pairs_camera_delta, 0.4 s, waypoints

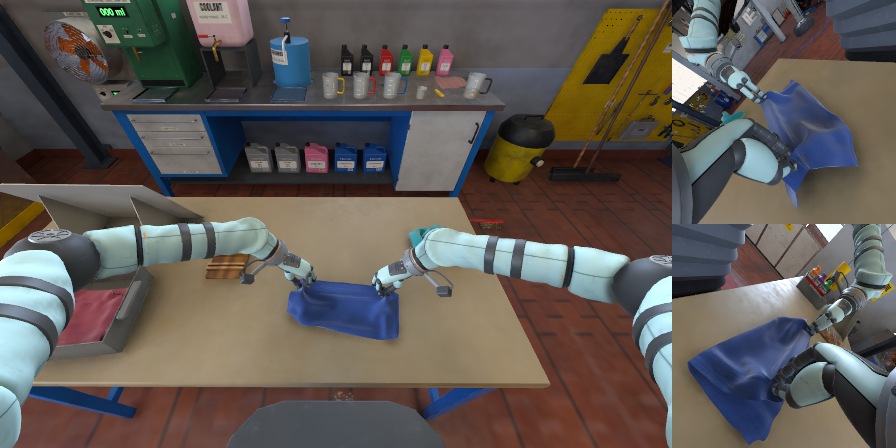R 127 174 654, 0 69 73, -100 -3 3, 0, tips 13 38 103, 18 46 105, 3 44 103. L -90 160 672, 0 69 73, -100 -3 3, 0, tips 15 -36 103, 18 -47 105, 7 -48 105. Base. Head 0 45. Camera 1503, 0 -69 -72

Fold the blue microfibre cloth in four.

R: position x=-6 y=+3 z=+8 rotation rx=+0.1 ry=-0.3 rz=-0.4 thumb thumb_x=+4 thumb_y=+30 thumb_z=-19 index index_x=-3 index_y=-24 index_z=-14 middle middle_x=+1 middle_y=-9 middle_z=-5 | L: position x=-6 y=+12 z=+18 rotation rx=-0.1 ry=-0.1 rz=+0.1 thumb thumb_x=+4 thumb_y=-30 thumb_z=-19 index index_x=-3 index_y=+24 index_z=-14 middle middle_x=-2 middle_y=+13 middle_z=-7 | base forward=+0 left=+0 turn_left=+0.0
